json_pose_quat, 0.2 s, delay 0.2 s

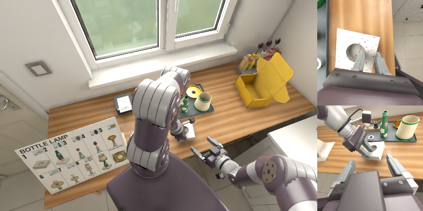R 325 127 146, 15 87 -47, 99 -17 0, 94. L 332 229 57, 38 -25 -89, -56 -83 0, 31. Base. Head 50 56. Camera -12 56 896, 36 43 -83, 76 -64 0
{"right": {"position": [0.325, 0.127, 0.146], "rotation": [0.332, -0.656, -0.552, -0.393], "gripper": 0.094}, "left": {"position": [0.332, 0.229, 0.057], "rotation": [0.067, 0.930, -0.285, 0.223], "gripper": 0.031}, "base": [0.000, 0.000, 0.000], "head": [0.871, 0.976]}

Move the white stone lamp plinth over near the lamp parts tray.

{"left": {"position": [0.337, 0.225, 0.051], "rotation": [0.036, 0.937, -0.293, 0.184], "gripper": 0.017}}
